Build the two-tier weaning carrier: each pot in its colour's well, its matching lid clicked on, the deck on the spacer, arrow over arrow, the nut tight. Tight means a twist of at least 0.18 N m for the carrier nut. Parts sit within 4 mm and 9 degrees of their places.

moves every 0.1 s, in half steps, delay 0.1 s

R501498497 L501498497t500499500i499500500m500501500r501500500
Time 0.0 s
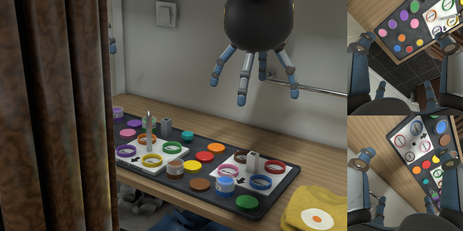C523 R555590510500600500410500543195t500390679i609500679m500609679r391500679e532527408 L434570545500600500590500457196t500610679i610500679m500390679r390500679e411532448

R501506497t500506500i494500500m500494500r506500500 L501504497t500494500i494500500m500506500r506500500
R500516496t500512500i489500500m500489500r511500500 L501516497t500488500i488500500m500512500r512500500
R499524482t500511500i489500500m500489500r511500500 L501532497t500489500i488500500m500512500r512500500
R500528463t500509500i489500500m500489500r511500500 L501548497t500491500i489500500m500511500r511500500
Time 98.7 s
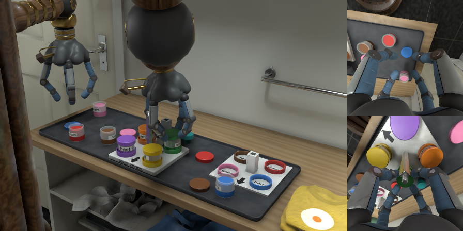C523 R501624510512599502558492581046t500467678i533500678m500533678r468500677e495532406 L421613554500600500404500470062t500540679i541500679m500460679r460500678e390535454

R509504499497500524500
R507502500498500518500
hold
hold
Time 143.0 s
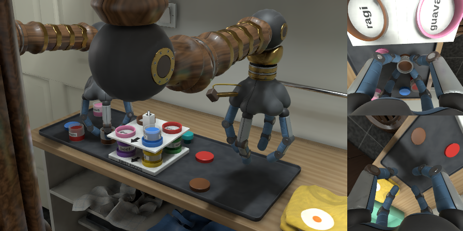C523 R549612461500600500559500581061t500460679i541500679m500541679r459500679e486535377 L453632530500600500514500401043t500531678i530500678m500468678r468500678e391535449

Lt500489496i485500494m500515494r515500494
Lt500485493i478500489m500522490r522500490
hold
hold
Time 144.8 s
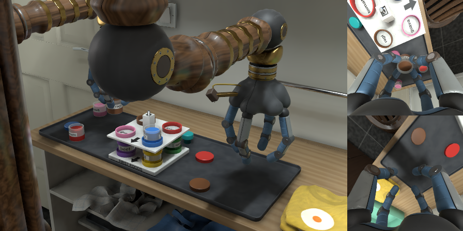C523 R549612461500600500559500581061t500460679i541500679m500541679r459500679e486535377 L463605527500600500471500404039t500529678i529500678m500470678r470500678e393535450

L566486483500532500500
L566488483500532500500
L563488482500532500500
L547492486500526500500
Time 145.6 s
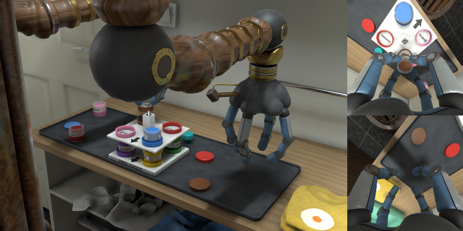C523 R549612461500600500559500581061t500460679i541500679m500541679r459500679e486535377 L482603523499600500441499419039t500529678i529500678m500470678r470500678e402533457

Lt500490495i483499491r516500492
hold
hold
L497512500t500489495r517500492
L497526500
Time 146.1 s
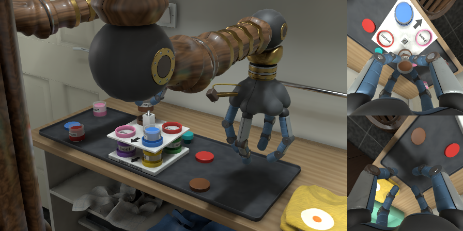C523 R549612461500600500559500581061t500460679i541500679m500541679r459500679e486535377 L482604523500600500441500419039t500529678i529500678m500470678r470500678e402533457

L499530498
L499526498
L499522498
L497518500
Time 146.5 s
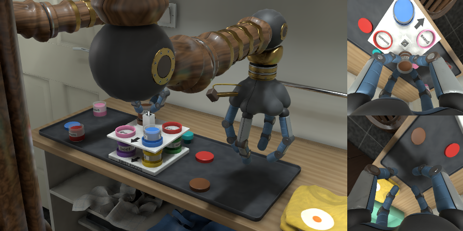C523 R549612461500600500559500581061t500460679i541500679m500541679r459500679e486535377 L482610523499600500441499419039t500529678i529500678m500470678r470500678e402533457

L497514500
L499508498
L499504498
hold
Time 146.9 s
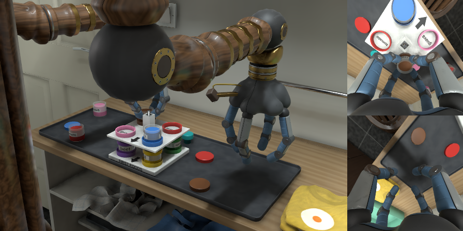C523 R549612461500600500559500581061t500460679i541500679m500541679r459500679e486535377 L482613523500600500441500419039t500529678i529500678m500470678r470500678e402533457

hold
Lt500494497i491500496m500509496r509500496
Lt500501500i499500500m500501500r501500500
Li501500500m500499500r499500500
Lt500501500i501500500m500498500r498500500
Lt500502500i502500500m500498500r498500500
Lt500503500i502500500m500498500r498500500
Lt500506500i507500500m500495500r495500500
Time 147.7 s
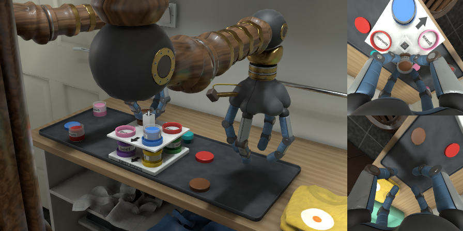C523 R549612461500600500559500581061t500460679i541500679m500541679r459500679e486535377 L482613523500600500441500419045t500531678i531500679m500467678r467500678e402533457

Li506500500
Lt500504500
hold
hold
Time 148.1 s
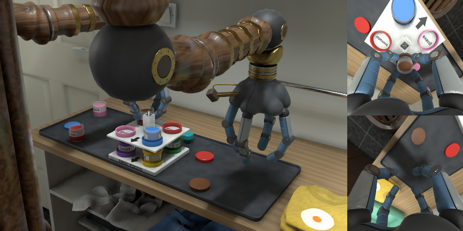C523 R549612461500600500559500581061t500460679i541500679m500541679r459500679e486535377 L482613523500600500441500419056t500538678i538500679m500463678r463500678e402533457

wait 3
L497484500t500504500i504500500m500496500r496500500
L496468498
L492452499
L480444502
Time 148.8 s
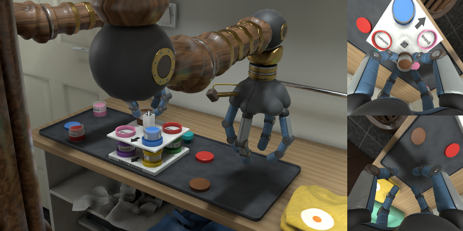C523 R549612461500600500559500581061t500460679i541500679m500541679r459500679e486535377 L482608523500600500441500419062t500541678i541500679m500460678r460500678e401533456

L448464510
L418492516
L403514519
L402528520500500500500
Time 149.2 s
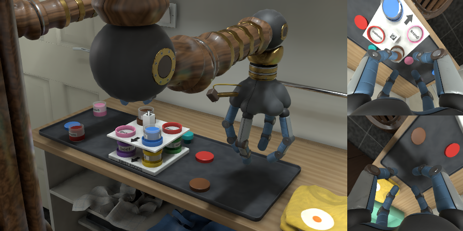C523 R549612461500600500559500581061t500460679i541500679m500541679r459500679e486535377 L469603526500600500441500419063t500542678i541500679m500459678r459500678e394535451

L403534519
L406532520
L406532520501502502500
L407534517
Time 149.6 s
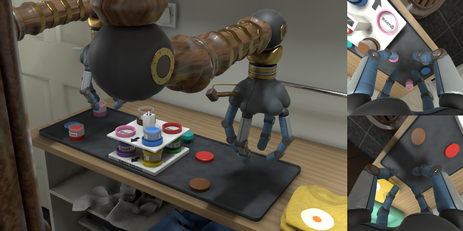C523 R549612461500600500559500581061t500460679i541500679m500541679r459500679e486535377 L448610531500600500441500419063t500542678i541500679m500459678r459500678e387535445

L409538517
L418544516
L447544508
L478538501
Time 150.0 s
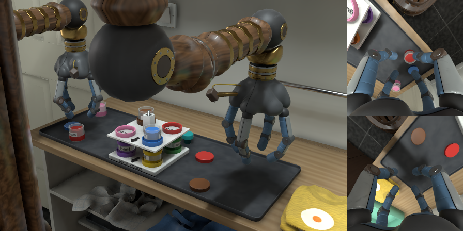C523 R549612461500600500559500581061t500460679i541500679m500541679r459500679e486535377 L429619535500600499440500420063t500542678i541500679m500459678r459500678e384535442

L494520499
L499504498
hold
hold
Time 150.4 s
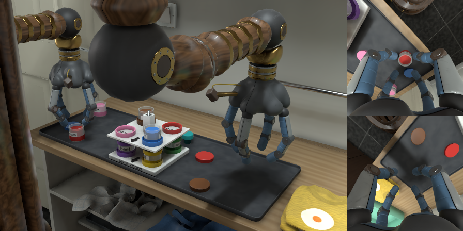C523 R549612461500600500559500581061t500460679i541500679m500541679r459500679e486535377 L428623535500600500440500420063t500542678i541500679m500459678r459500678e384535442

hold
L499510498
L499522498
L499528498
